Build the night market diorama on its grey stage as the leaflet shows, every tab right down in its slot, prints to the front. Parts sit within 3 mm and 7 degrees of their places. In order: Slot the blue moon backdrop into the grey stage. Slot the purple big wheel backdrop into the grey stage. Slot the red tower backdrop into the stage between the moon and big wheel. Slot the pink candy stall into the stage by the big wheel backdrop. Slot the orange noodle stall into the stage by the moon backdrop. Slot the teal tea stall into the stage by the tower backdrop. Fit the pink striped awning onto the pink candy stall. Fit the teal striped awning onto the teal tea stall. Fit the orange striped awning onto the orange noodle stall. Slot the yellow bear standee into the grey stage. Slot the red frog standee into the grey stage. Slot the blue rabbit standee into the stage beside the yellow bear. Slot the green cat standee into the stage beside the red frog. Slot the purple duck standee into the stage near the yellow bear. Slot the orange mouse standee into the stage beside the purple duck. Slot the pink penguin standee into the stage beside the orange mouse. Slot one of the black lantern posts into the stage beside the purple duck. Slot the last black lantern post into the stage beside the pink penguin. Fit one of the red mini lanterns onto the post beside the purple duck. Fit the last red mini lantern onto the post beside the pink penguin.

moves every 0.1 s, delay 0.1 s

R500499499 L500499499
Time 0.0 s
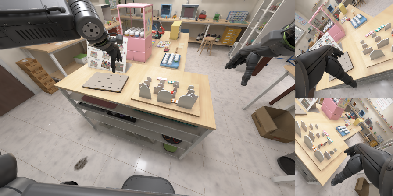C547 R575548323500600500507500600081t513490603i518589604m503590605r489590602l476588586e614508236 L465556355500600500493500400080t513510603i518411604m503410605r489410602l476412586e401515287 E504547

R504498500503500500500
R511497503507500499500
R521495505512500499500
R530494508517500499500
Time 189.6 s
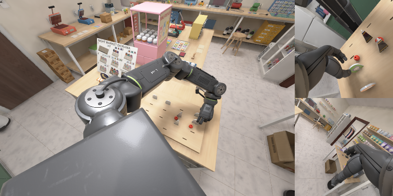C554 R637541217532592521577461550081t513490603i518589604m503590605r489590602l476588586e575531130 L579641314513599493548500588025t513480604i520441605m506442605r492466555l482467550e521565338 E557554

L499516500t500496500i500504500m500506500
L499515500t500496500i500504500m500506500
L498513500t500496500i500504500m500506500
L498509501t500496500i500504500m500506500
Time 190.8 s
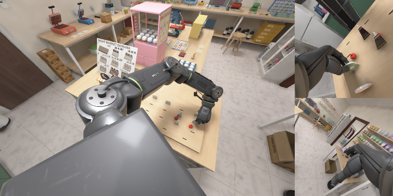C554 R637541217532592521577461550081t513490603i518589604m503590605r489590602l476588586e575531130 L579646314513599493548500588001t513471604i520456605m506457605r492466555l482467550e521569337 E557554

L498484500i499500499
L499483500t500494498i500502499l501500498e500489503
L499484500i499503499r500500498l501500498e500489503
L499487500r500500498
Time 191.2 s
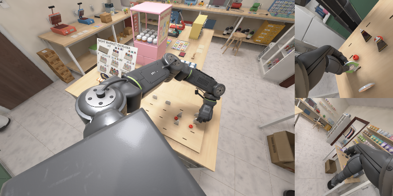C554 R637541217532592521577461550081t513490603i518589604m503590605r489590602l476588586e575531130 L579641314513599493548500588001t513469604i520455605m505457605r491466552l482467547e521565338 E557554

L499490500
L498493500i500503499r500499498l500499499
hold
hold
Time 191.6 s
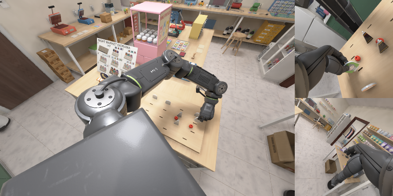C554 R637541217532592521577461550081t513490603i518589604m503590605r489590602l476588586e575531130 L579638314513599493548500588001t513469604i520455605m505457605r491465550l482466546e520563339 E557554

hold
L499499500
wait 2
L498490500500498500500
L498479500500495500500
L494468502499492500500
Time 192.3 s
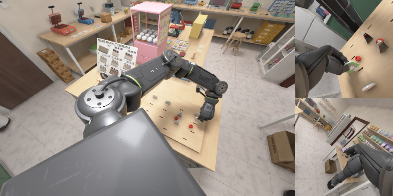C554 R637541217532592521577461550081t513490603i518589604m503590605r489590602l476588586e575531130 L579636314513599494547500588001t513469604i520455605m505457605r491465550l482466546e519562340 E557554

L489461504499488500500e479476517
L477461509499482500500
L465464514499475500500
L452475519499468500500
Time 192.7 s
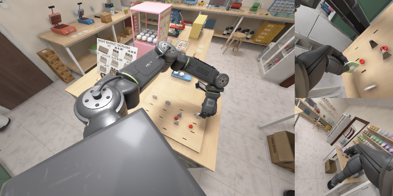C554 R637541217532592521577461550081t513490603i518589604m503590605r489590602l476588586e575531130 L575625315514599495533500594001t513469604i520455605m505457605r491465550l482466546e508554348 E557554

Re500498501 L443485523499463500500e416484527
L438495524499459500500e410490520
L436502524498458500500e407495511
L436506523498457500500t499495498l500500499e405502502
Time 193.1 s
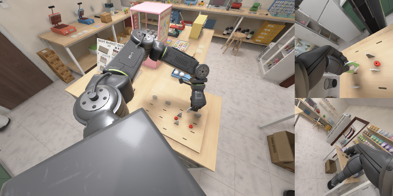C554 R637541217532592521577461550081t513490603i518589604m503590605r489590602l476588586e575531129 L558620323515599502492500600001t513469604i520455605m505457605r491465550l482466546e480550355 E557554

L437508523498457499500e406506493
L438508523498458499500
L438508523499458499500
L437509523499458499500
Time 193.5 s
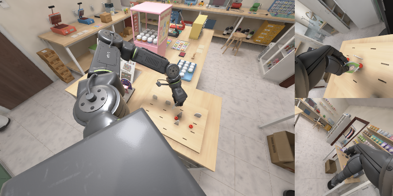C554 R637541217532592521577461550081t513490603i518589604m503590605r489590602l476588586e575531129 L538623331514599507447502584001t513469604i520455605m505457605r491465550l482466545e449552351 E557554

L438509524499458499500
L438509524499458499500
L438509524500457500500
L438508525500457500500e441506442
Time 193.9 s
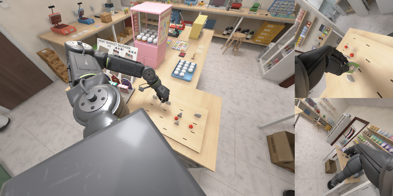C554 R637541217532592521577461550081t513490603i518589604m503590605r489590602l476588586e576531130 L518626340511599512414503550001t512469604i520455605m505457605r491465550l482466545e424556336 E557554

L438508525500457500500
L438508525500458500500
L437508525501458500500e463505440
L437509525501458500500e469511439
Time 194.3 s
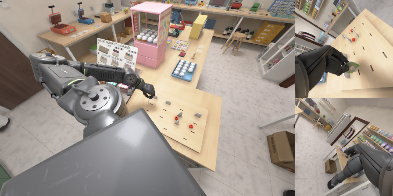C554 R637541217532592521577462550081t513490603i518589604m503590605r489590602l476588586e576531130 L498629348504599515400504505001t512469604i520455605m505457605r491465550l482466545e408557317 E557554

L438509525501457500500e475513442
L438510525501457500500e483510451
L438510526501457500500e488507459
L438509527501457500500e491506465
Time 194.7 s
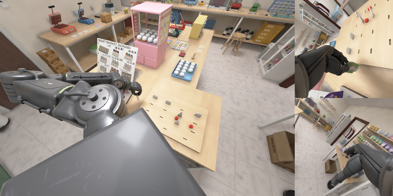C554 R637541217532592521577461550081t513490603i518589604m503590605r489590602l476588586e576531130 L480631355498599516407504464001t512469604i520455605m505457605r491465550l482466545e403559303 E557554

L439510526501458500500e494509470
L444512524501461500500e497513477
L451516521501466500500e499515484
L465517515501475501500e501514493
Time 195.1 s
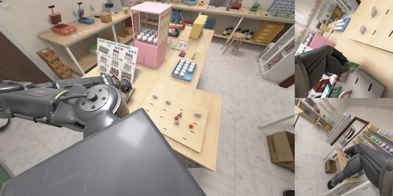C554 R637541217532592521577461550081t513490603i518589604m503590605r489590602l476588586e576531130 L458635364491599514437505422001t512469604i520455605m505457605r491465550l482466545e400563292 E557554

L479517510501484501500e502512499
L491513506e502508503
L497510503e501502505
Le501500505
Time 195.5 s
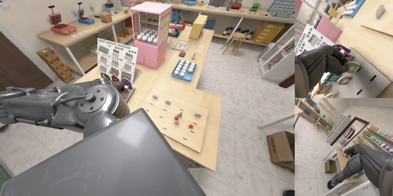C554 R637541217532592521577461550081t513490603i518589604m503590605r489590602l476588586e576531130 L451640367488599513452505413001t512469604i520455605m505457605r491465550l482466545e401565291 E557554

L499503500e500496505
Le500496504
hold
hold
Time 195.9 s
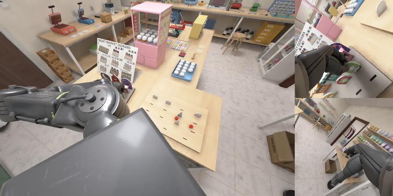C554 R637541217532592521577461550081t513490603i518589604m503590605r489590602l476588586e576531130 L451641367488598513453505412001t512469604i520455605m505457605r491465550l482466545e401564293 E557554

hold
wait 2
Lt500495499m500504498
L501500500
hold
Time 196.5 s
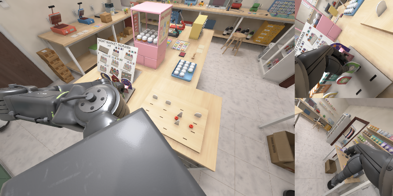C554 R637541217532592521577461550081t513490603i518589604m503590605r489590602l476588586e576531130 L451641368488598513452505412001t512470604i520455605m506457605r491465550l482466545e401564293 E557554

hold
L501500499
hold
hold
hold
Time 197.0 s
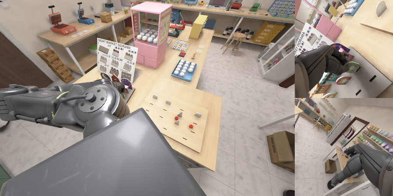C554 R637541217532592521577461550081t513490603i518589604m503590605r489590602l476588586e576531130 L451641367488598513452505412001t513470604i520455605m506457605r491465550l482466545e401564293 E557554

L500502500501498500500
L500503499502496500500e501507497
L500504499
L500504499e500501501
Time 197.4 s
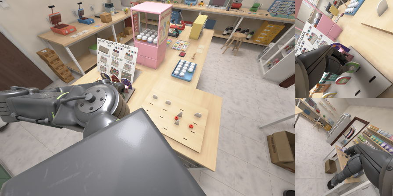C554 R637541217532592521577461550081t513490603i518589604m503590605r489590602l476588586e576531130 L452642367487598514455507411001t513470604i520455605m506457605r491465550l482466545e401566292 E557554

L500504500e500498504
L500505500e501498506
L500506500e501498506
L499506500e501497506
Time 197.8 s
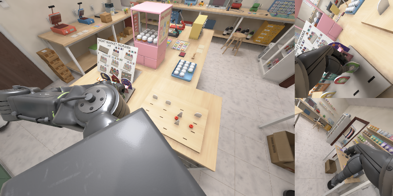C554 R637541217532592521577461550081t513490603i518589604m503590605r489590602l476588586e576531130 L452644367487598514456507411001t513470604i520455605m506457605r491465550l482466545e401566293 E557554

L499506500e501497506
L499506500e501498506
L500506500e501499506
L500505500e501498506
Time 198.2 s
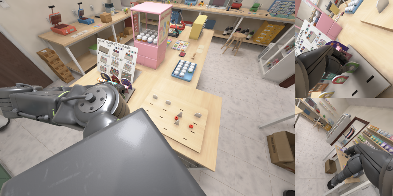C554 R637541217532592521577461550081t513490603i518589604m503590605r489590602l476588586e576531130 L451646367487598514456507411001t513470604i520455605m506457605r491465550l482466545e401565296 E557554

Le500494506
hold
hold
hold
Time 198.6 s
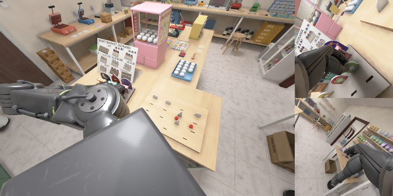C554 R637541217532592521577461550081t513490603i518589604m503590605r489590602l476588586e576531130 L451647368487598514456507411000t512470604i520456605m506457605r491465550l482466545e401564297 E557554

hold
L500501500503500498500t500496499i500501500m499503499e499505493
L499500499507500497500t500498500i500501500m500501500e498510484
L499500498510500496500t500501500i500499500m500499500e498516476
L499499497512500495500t500501500i500499500m500499500e499520471
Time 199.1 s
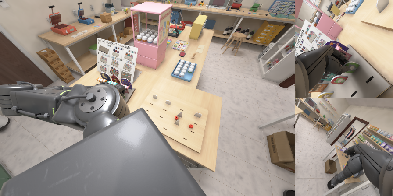C554 R637541217532592521577461550081t513490603i518589604m503590605r489590602l476588586e576531130 L451646368489598518456512411001t512470605i520455605m506457605r491465550l482466545e401566294 E557554

L499499497513500495500t500502500i500498500m500498500e500520471
L500497498512500495500t500503500i500497500m500497500e500514476
L500488498509500497500t500506500i500493500m500493500r500500501l500500501e498497489
L501480499t500511500i500488500m500486500r500501502l500500502e495480500
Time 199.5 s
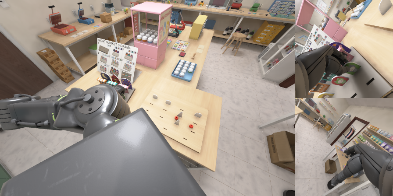C554 R637541217532592521577461550081t513490603i518589604m503590605r489590602l476588586e576531130 L452646367494595531457526414006t512473605i520453605m506454605r491465550l482466545e401570286 E557554

L504477500502502500500i500488500m500486500r500502503l500500503e495472509
L511478501502505501500t500505500r500502503e497471517
L525481501502510502500r500501502e501472529
L539482501503516504500r500500502l500500501e504476536
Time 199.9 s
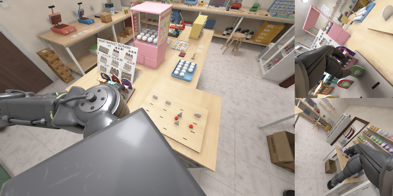C554 R637541217532592521577461550081t513490603i518589604m503590605r489590602l476588586e576531130 L453639367495594535454529416029t512482605i520440605m506440605r492467553l482466548e400561291 E557554

L558481500505524507500e509478547
L572479498506530510500l500500501e516481556
L580478494507535514500r500499501l501501502e525478567
Re500500500 L581479492507536518500r500499501e534476571
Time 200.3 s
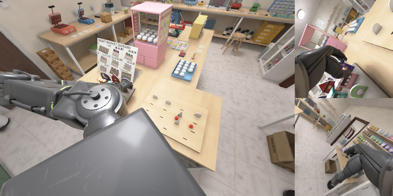C554 R637541217533592521577461550081t513490603i518589604m503590605r489590602l476588586e576531130 L472632368497591541431528433030t512482605i520440605m506439605r492467554l481466549e404554308 E557554

L573485492505535523500
L563492493503533527500
L548499496500530530500
L535505498496528532500
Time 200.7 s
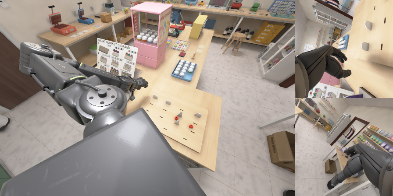C554 R637541217532592521577461550081t513490603i518589604m503590605r489590602l476588586e576531130 L494627366490587548406508466030t512482605i520440605m506439605r492466555l482467550e418547330 E557554

L523507499493528532500
L516508499490529532500
L512507497488531530500
L510506496486532527500
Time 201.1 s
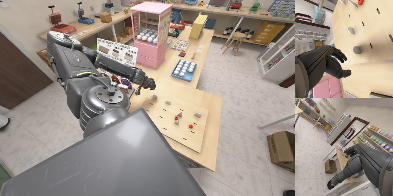C554 R637541217532592521577461550081t513490603i518589604m503590605r489590602l476588586e575531130 L502630367474584547404472497030t512482605i520440605m506439605r492466555l482467550e429548340 E557554

L509504495485534524500
L508502495483536521500
L507500495482537517500
L505499496481538514500
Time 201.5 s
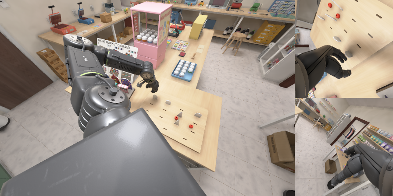C554 R637541217532592521577461550081t513490603i518589604m503590605r489590602l476588586e575531130 L504631365468583545422450537030t512482605i520440605m506439605r492466555l482467550e436552345 E557554

L504499498481538510500
L503499500480539507500
L501498502480539504500
L500499504479539500500
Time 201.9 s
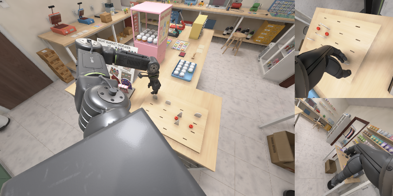C554 R637541217532592521577461550081t513490603i518589604m503590605r489590602l476588586e575531130 L506631365476589538452455575030t512482605i520440605m506439605r492466555l482467550e442557348 E557554

L500499506479538496500e521508509
L499501507479538493500e520503508
L500504508480538489500e524496510
L502508508482537486500e527491510
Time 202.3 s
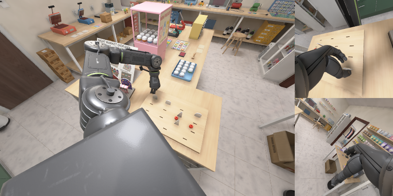C554 R637541217532592521577461550081t513490603i518589604m503590605r489590602l476588586e575531130 L506632366493597523488477597030t512482605i520440605m506439605r492466555l482467550e449558350 E557554

L505512507485537482500e529492510
L509516505489536481500e528496508
L511519501492532482500e525503506
L513519497495527485500e522504504
